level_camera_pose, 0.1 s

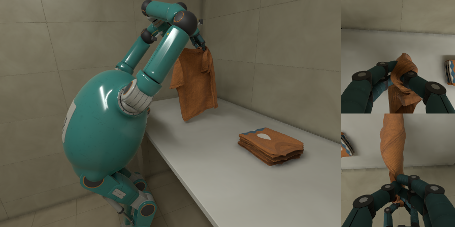R 35 37 1119, 56 79 24, -40 0 92, 0, tips 0 -3 146, 12 6 147, -12 4 147. L 178 49 1185, 52 82 23, 40 1 -92, 0, tips 0 6 146, 12 -6 147, -12 -5 147. Base. Camera 490, -2 34 94, 100 5 0
R509509530556579524460500592000t500500500i500500500m500500500 L544512546552582523540501408000t500500500i500500500m500500500 B500500500

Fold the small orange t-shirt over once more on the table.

R510509527t500526483i500479489m500480489 L546513543552582523540501408000t500473483i500522489m500521489
